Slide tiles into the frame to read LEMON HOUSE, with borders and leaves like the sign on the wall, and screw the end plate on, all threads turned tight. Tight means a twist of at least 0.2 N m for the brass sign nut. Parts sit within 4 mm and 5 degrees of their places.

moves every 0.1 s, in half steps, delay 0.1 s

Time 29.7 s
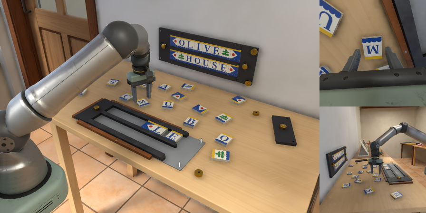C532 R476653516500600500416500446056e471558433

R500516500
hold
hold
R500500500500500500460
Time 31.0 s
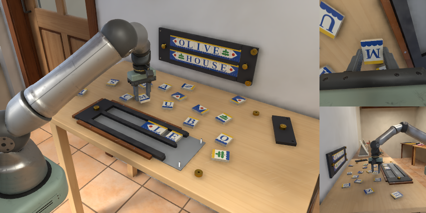C532 R477648514500600500414500449044e470555431

R559480412500542500500
R567494400500546500500
R568500399500548500500e499476428
R568500399499548502500e498482433
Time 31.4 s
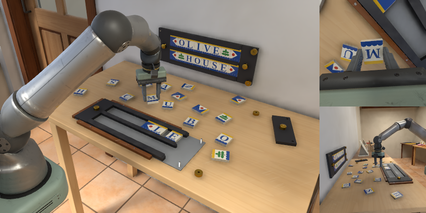C532 R489641496500600500403500476044e469546416

R569500397499548502500e492482438
R565500399500548500500e491484443
R568500399498548499500e492488445
R568500399498548499500e493492451
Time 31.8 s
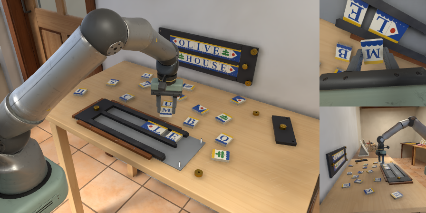C532 R502642476500600500400500509044e467542402

R566502402500548500500
R559510412500542500500
R547526428500534500500
R527550458500520500500
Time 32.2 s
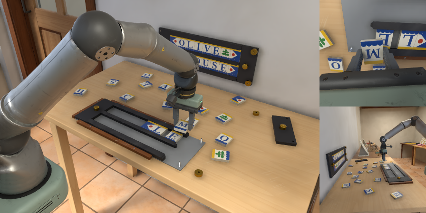C532 R517642454500600500411500545044e466541392

R511562484498508499500
R504550498e520524502
R500530500e514516497
Re506506499
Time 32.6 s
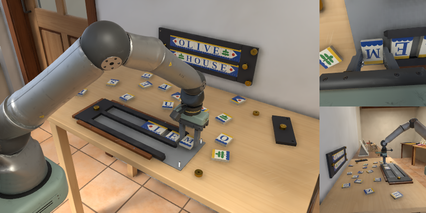C532 R523654446500600499417500556044e471546391

R499502502
hold
hold
R485500511500500500512
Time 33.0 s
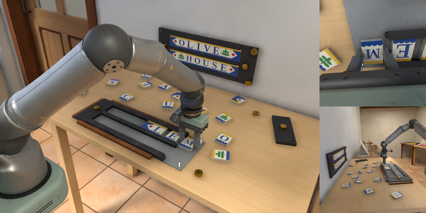C532 R522656446500600500417500556044e472547391

R468500522
R454500531
R446500536
R451500532
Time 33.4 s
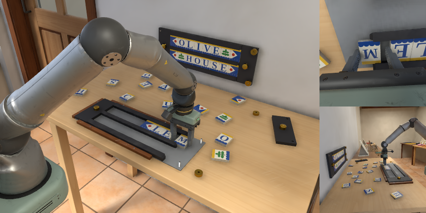C532 R516656451500600500417500556056e470544394

R463500525
R481500514
R494500505
R500500500502500501500
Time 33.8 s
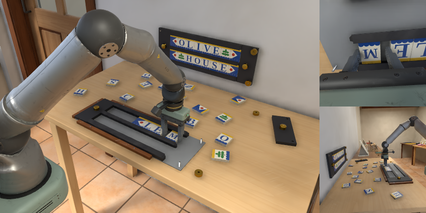C532 R508656456500600499417501556056e467541398

R500500500
R500496500
R499482502
R499462504
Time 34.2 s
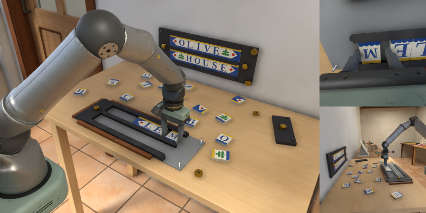C532 R508655456500600500417500556056e467541397

R495444518501500498500e479478495
R492436540504498498500
R482456575508496496500
R475482607509496494500
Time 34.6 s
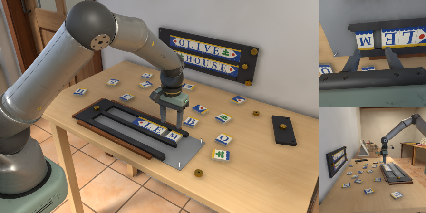C532 R507643463502600503417500555056e463537397

R470496620510496492500
R471500623513494492500e509516560
R471500623512494494500e511522561
R471500623512496494500e505522567
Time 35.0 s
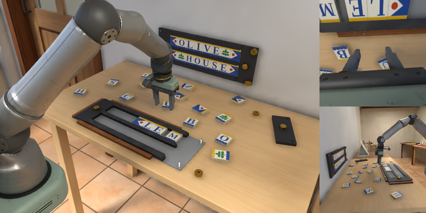C532 R500642490507599511414500552056e463539409

R471500623513496492500
R471500623513494492500
R472500622513494492500
R472500622512494494500
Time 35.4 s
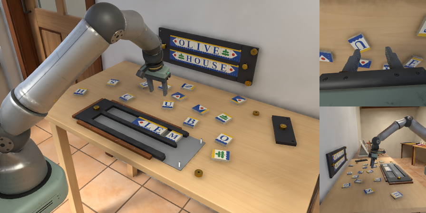C532 R493642517511597520412500548056e464544425

R472500622512496494500e493538573
R471500623515496493500
R471498623515494493500
R472500622513494492500
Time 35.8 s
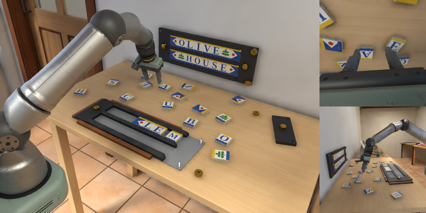C532 R486642545515594530411500545056e462552443

R472502622513496492500
R472500622515496493500
R475506609513496495500
R481516591511496495500
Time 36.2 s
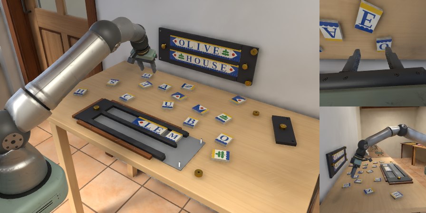C532 R480642572518590539409500542056e455564461

R489526558
R497532525504498498500e497534518
R503520507e506516502
hold
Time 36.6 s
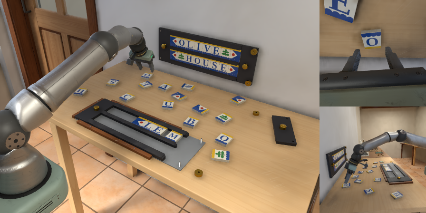C532 R477648582519588543408500540056e451575470

hold
R501500498
hold
hold
R500514500
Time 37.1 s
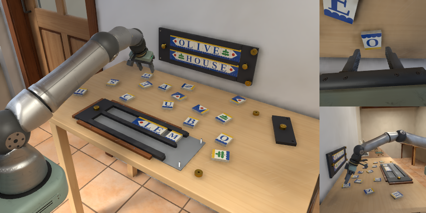C532 R477648582519588543408500540056e451576470

R500530500
R500536500
R498532499
R498518499
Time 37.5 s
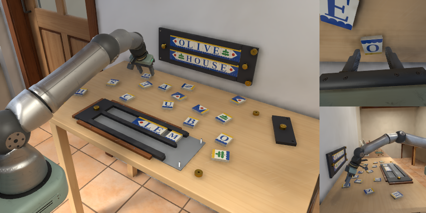C532 R477653582519588543408500540056e451578471

hold
hold
R502500501500500500460
R502500501500500500460
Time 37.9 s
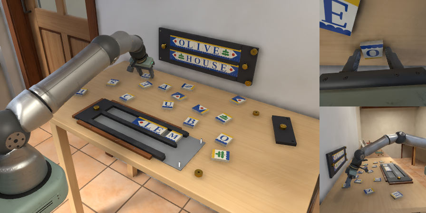C532 R477655582519588543408500540056e451579471

R500500500500500500460
R500500500500500500490
R500496500500500500490
R500482500500500500490
R501462496
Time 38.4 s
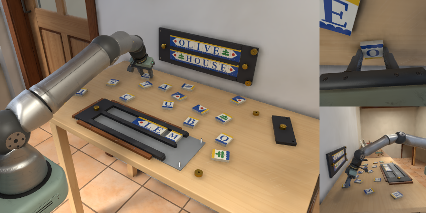C532 R477655582519588543408500540044e451579471

R506444480
R513436460500502500500
R526454428
R533482399499504502500e538426417
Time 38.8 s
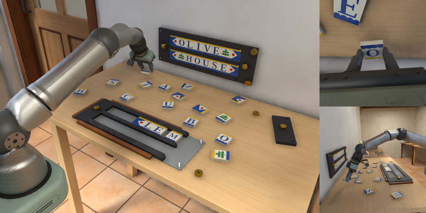C532 R479644578519588543409500541044e453570466

R539496384499504502500e537432411
R538500383499504502500e525436411
R536500381500504500500e518442415
R539500381500504500500
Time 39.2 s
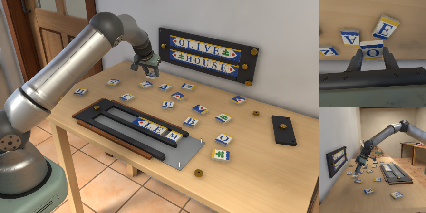C532 R487642554520588543410500543044e459554447

R539500381499506502500
R539502381
R539500381497504501500
R540500382500506500500e502470416
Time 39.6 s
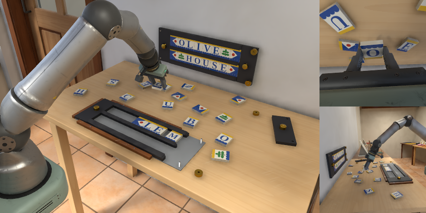C532 R496642527522588542411500546044e461543428

R539500384500504500500
R540500382499504502500
R538500383499504502500
R538502383500504500500
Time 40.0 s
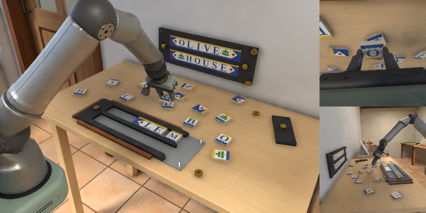C532 R505641500523588541413500550044e461537409

R540500382500506500500
R540500382e497502406
R539502381500504500500e497508403
R539502384500506500500e493512405
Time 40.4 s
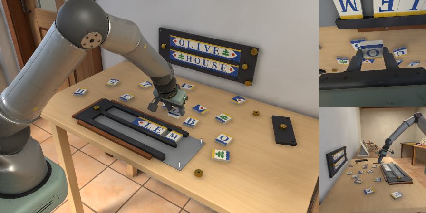C532 R513642474525588540415500553044e460535389

R535506393
R531516407500504500500
R519540440
R509560472
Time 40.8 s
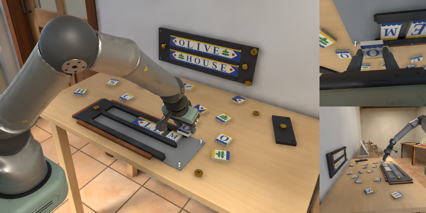C532 R521643450526588539417500556044e459539371

R503552492
R499532497
R498514499
R500506500
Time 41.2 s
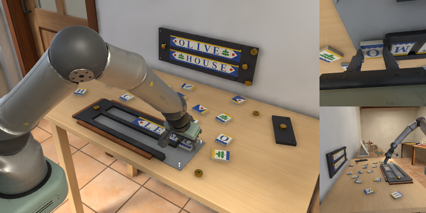C532 R522654446526588539417500556044e463542372

hold
hold
R485500511500500500512
R467500523
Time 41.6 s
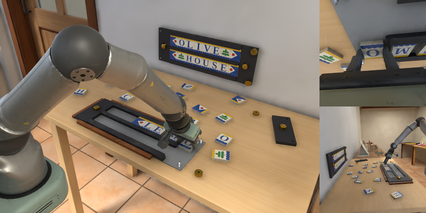C532 R522654446526588539417500556044e463542372

R454498534
R448500537
R451500532
R460500526
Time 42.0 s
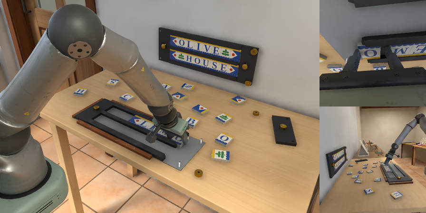C532 R512654454526588539417500556056e459536382

R478500514
hold
hold
R500482500500500500513
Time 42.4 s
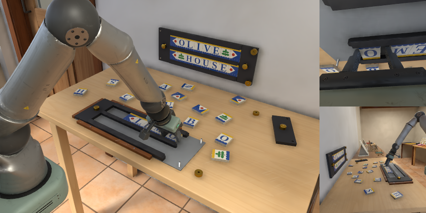C532 R508654456526588539417500556056e457532389

R501462503
R505446518e487496466
R510442541500498500500e495500479
R518462573503496499500
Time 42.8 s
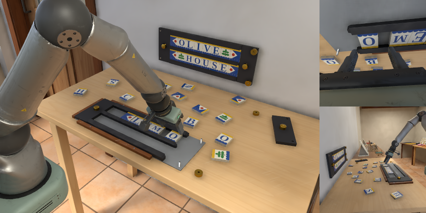C532 R508645459527588539417500556069e454531384

R523486604504494498500
R526498620504494498500
R525498622504496498500
R524500619502496497500
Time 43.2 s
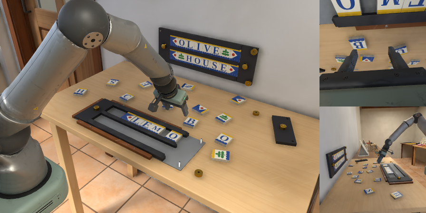C532 R513642482526587542415500552069e460535393

R526500620502494497500e539544573
R526500620504494498500e540552569
R528500621504496498500e534554574
R527500623504496498500
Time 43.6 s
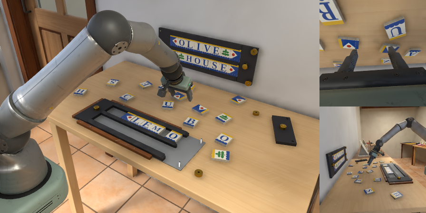C532 R519642509525586545413500549069e469545410

R526500620505494496500
R526500620505494496500
R526500620504496498500
R525506608504496498500
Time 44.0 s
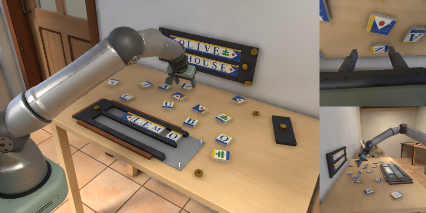C532 R525642536524584548411499545069e474559428

R521514590502496497500
R513524555502498497500
R507532525
R504520505
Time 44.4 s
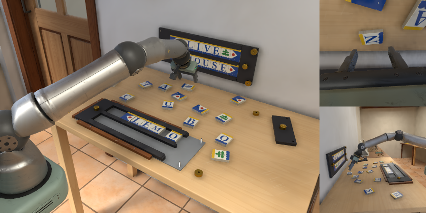C532 R528646553524583550410500543069e474575445

R502506501
hold
hold
R501514498e508512496
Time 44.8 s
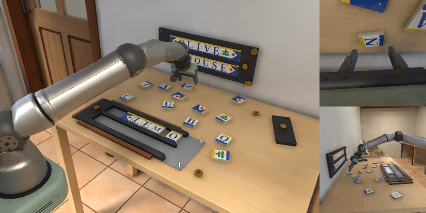C532 R528648553524583550410500543069e474576446

R501528498e508518498
R501536498
R499530502
R499518502
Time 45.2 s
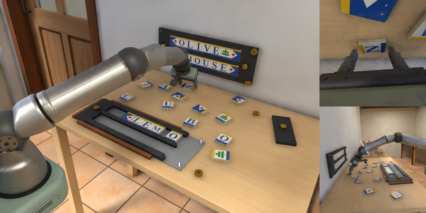C532 R528654553524583550410500543069e476579445

R500506500
hold
hold
R500500500500500500460
R500500500500500500460
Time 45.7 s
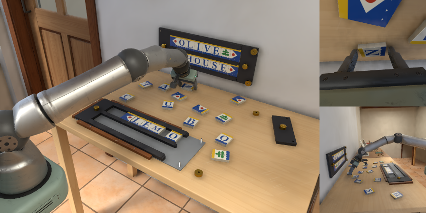C532 R528655553524583550410500543069e476580446

R500500500500500500460
R500500500500500500490
R500498500500500500490
R500480500500500500490
R501460496
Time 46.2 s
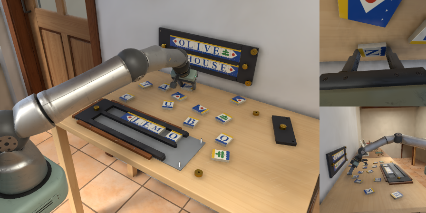C532 R528655553524583550410500543057e476580446

R499442477500492500500
R499438453500482500500
R495458416500468500500
R493484388500456500500e548490370
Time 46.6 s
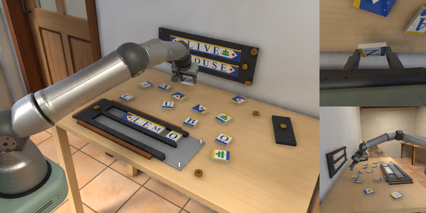C532 R528644548521583552407501538057e477573439

R493496373501450503500
R492500371501448503500
R492500371502448501500
R492500368500450500500
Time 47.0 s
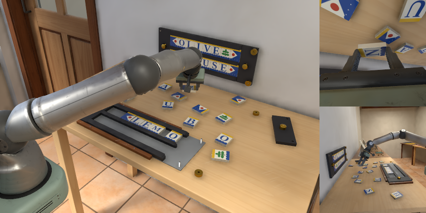C532 R527642521502583556400500503057e486573410

R491502369499450502500e511538396
R491502372499448502500e506542407
R493502369499448502500e499536417
R492500368499448502500
